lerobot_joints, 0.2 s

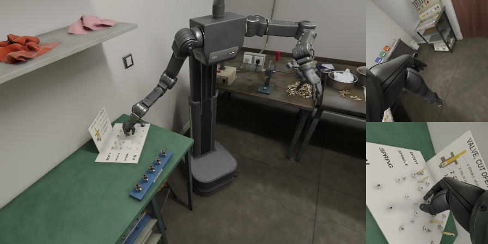R joints -29 10 57 96 -5 -70 51, 65 -618 55, -17 3 -98, -18 -98 0, 5, tips 12 27 104, 13 52 105, 5 37 62, -8 34 55, -18 33 50. L joints 80 60 -87 118 50 -69 64, 524 221 316, 0 0 -100, -100 0 0, 81, tips 13 10 103, 18 -89 104, 3 -90 105, -11 -90 102, -24 -88 86. Torso joints 930. Base. Camera 1047 -675 880, -71 30 -64, 44 90 -6
{"right_j1.pos": -29.2, "right_j2.pos": 9.5, "right_j3.pos": 56.7, "right_j4.pos": 96.3, "right_j5.pos": -5.5, "right_j6.pos": -69.5, "right_j7.pos": 50.8, "right_grip.pos": 6, "right_thumb_x.pos": 12.5, "right_thumb_y.pos": 26.9, "right_thumb_z.pos": 104.5, "right_index_x.pos": 13.2, "right_index_y.pos": 51.8, "right_index_z.pos": 105.4, "right_middle_x.pos": 5.2, "right_middle_y.pos": 36.6, "right_middle_z.pos": 62.0, "right_ring_x.pos": -8.3, "right_ring_y.pos": 33.6, "right_ring_z.pos": 55.2, "right_little_x.pos": -17.7, "right_little_y.pos": 32.8, "right_little_z.pos": 49.7, "left_j1.pos": 79.9, "left_j2.pos": 60.4, "left_j3.pos": -87.0, "left_j4.pos": 117.6, "left_j5.pos": 50.1, "left_j6.pos": -68.6, "left_j7.pos": 64.4, "left_grip.pos": 100, "left_thumb_x.pos": 12.6, "left_thumb_y.pos": 10.3, "left_thumb_z.pos": 103.3, "left_index_x.pos": 17.7, "left_index_y.pos": -89.0, "left_index_z.pos": 104.3, "left_middle_x.pos": 3.3, "left_middle_y.pos": -89.5, "left_middle_z.pos": 105.3, "left_ring_x.pos": -10.5, "left_ring_y.pos": -90.1, "left_ring_z.pos": 102.1, "left_little_x.pos": -23.7, "left_little_y.pos": -87.9, "left_little_z.pos": 85.7, "t1.pos": 930.3, "forward.pos": 0.0, "left.pos": 0.0, "turn_left.pos": 0.0}

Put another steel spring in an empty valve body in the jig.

{"right_j1.pos": -28.8, "right_j2.pos": 9.8, "right_j3.pos": 55.5, "right_j4.pos": 93.1, "right_j5.pos": -6.3, "right_j6.pos": -67.0, "right_j7.pos": 52.3, "right_grip.pos": 6, "right_thumb_x.pos": 12.5, "right_thumb_y.pos": 26.7, "right_thumb_z.pos": 104.5, "right_index_x.pos": 12.5, "right_index_y.pos": 52.1, "right_index_z.pos": 105.5, "right_middle_x.pos": 5.2, "right_middle_y.pos": 36.5, "right_middle_z.pos": 62.0, "right_ring_x.pos": -8.3, "right_ring_y.pos": 33.6, "right_ring_z.pos": 55.2, "right_little_x.pos": -17.5, "right_little_y.pos": 32.8, "right_little_z.pos": 49.8, "left_j1.pos": 79.9, "left_j2.pos": 60.4, "left_j3.pos": -87.0, "left_j4.pos": 117.7, "left_j5.pos": 50.1, "left_j6.pos": -68.7, "left_j7.pos": 64.4, "left_grip.pos": 100, "left_thumb_x.pos": 12.6, "left_thumb_y.pos": 10.3, "left_thumb_z.pos": 103.3, "left_index_x.pos": 17.7, "left_index_y.pos": -89.0, "left_index_z.pos": 104.3, "left_middle_x.pos": 3.3, "left_middle_y.pos": -89.5, "left_middle_z.pos": 105.3, "left_ring_x.pos": -10.5, "left_ring_y.pos": -90.1, "left_ring_z.pos": 102.1, "left_little_x.pos": -23.7, "left_little_y.pos": -87.9, "left_little_z.pos": 85.7, "t1.pos": 929.8, "forward.pos": 0.0, "left.pos": 0.1, "turn_left.pos": 0.0}
